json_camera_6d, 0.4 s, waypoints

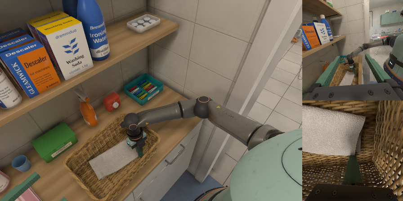R -49 254 888, 11 76 65, 77 -48 43, 0. L -215 188 389, 54 -56 62, 84 42 -35, 80. Camera 1725, -1 -68 -73
{"right": {"position": [-0.049, 0.254, 0.888], "rotation": [-0.631, -0.449, 0.633, 0.768, -0.477, 0.427], "gripper": 0.000}, "left": {"position": [-0.215, 0.188, 0.389], "rotation": [0.067, -0.708, -0.703, 0.837, 0.423, -0.347], "gripper": 0.080}}

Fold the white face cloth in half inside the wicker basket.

{"right": {"position": [-0.049, 0.249, 0.886], "rotation": [-0.631, -0.454, 0.629, 0.768, -0.482, 0.423], "gripper": 0.000}, "left": {"position": [-0.216, 0.187, 0.389], "rotation": [0.067, -0.709, -0.702, 0.837, 0.423, -0.348], "gripper": 0.080}}
